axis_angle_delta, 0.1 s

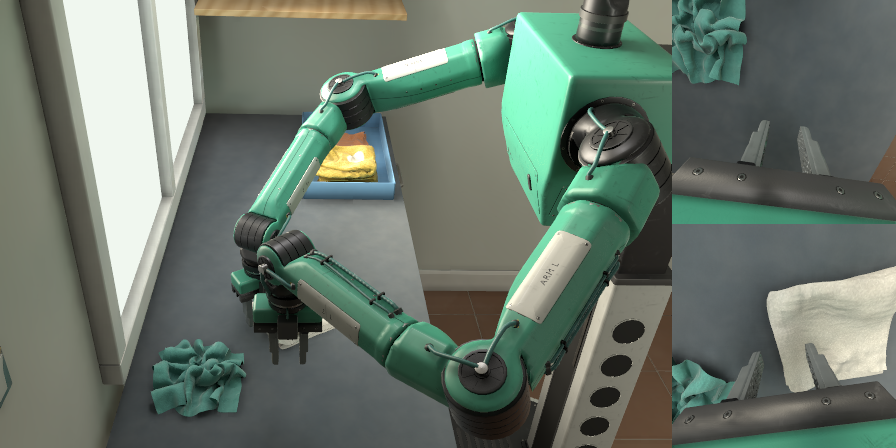R 626 12 817, -3 -1 -100, -87 -49 3, 52. L 565 257 939, -1 1 -100, -100 0 1, 35. Base. Camera 542 1113 1782, -5 -83 -55, -100 3 3

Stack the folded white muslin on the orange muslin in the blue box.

right position: 0.0 0.0 -1.5; rotation: -0.30 0.60 0.74 0.5
left position: 0.0 0.0 0.0
base: 0.0 0.0 0.0
